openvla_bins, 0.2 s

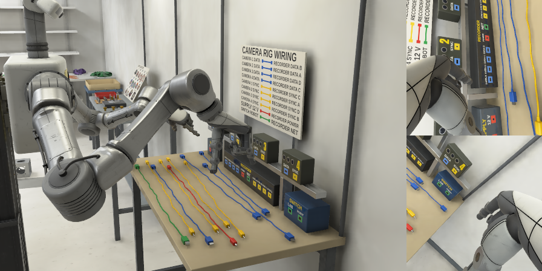R 76 72 1063, 8 99 15, 88 -14 46, 73, tips 9 -10 133, 16 112 134, 6 47 80, -11 43 71. L -78 -15 1852, 32 59 74, -87 -13 47, 73, tips 9 10 133, 17 -111 135, 7 -47 81, -11 -44 71. Base. Camera 652, 0 -96 -27

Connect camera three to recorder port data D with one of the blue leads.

145 154 170 113 107 110 181 128 128 128 128 128 128 128 128 128 128 128 128 128 128 128 128 128 128 179 128 128 128 128 128 128 128 128 128 128 128 128 128 128 128
